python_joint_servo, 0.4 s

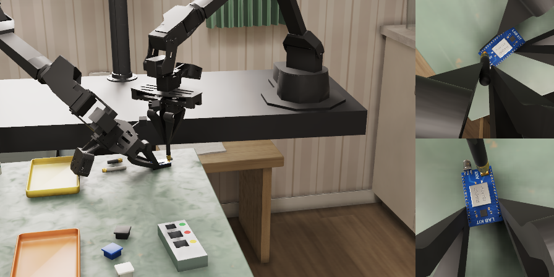R joints 48 53 61 46 53 91, 379 66 811, -22 62 -75, 93 37 3, 24. L joints 50 31 81 -1 68 -167, 372 103 865, 0 2 -100, -60 -80 -2, 7. Camera 1590 52 1331, -93 10 -36, 11 99 -1
right.servo_j([0.843, 0.933, 1.071, 0.808, 0.927, 1.590])
right.gripper.move(0.024)
left.servo_j([0.873, 0.549, 1.421, -0.014, 1.181, -2.913])
left.gripper.move(0.007)

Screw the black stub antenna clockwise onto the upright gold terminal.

right.gripper.move(0.020)
left.servo_j([0.872, 0.549, 1.421, -0.014, 1.181, -2.978])
left.gripper.move(0.022)
